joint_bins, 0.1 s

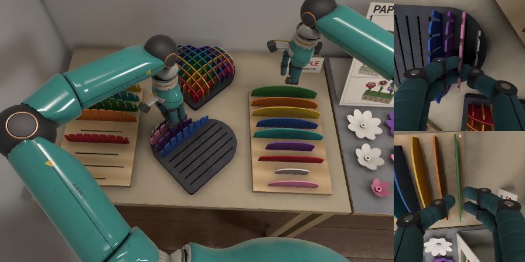R joints 133 35 -88 59 106 -89 47, 626 -26 125, 5 -1 -100, 99 9 5, 10, tips 0 -14 146, 12 13 147, -12 13 147. L joints -40 133 72 100 -63 83 91, 461 282 89, -12 -4 -99, 63 77 -11, 0, tips 0 7 144, 12 -6 146, -12 -6 146. Torso joints 354. Base. Camera 58 170 819, 46 5 -89, 12 -99 1

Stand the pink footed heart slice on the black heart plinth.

128 128 128 128 128 128 128 21 128 128 128 128 128 128 128 128 128 128 128 128 128 128 128 128 0 128 128 128 128 128 128 128 128 128 128 128 128 128
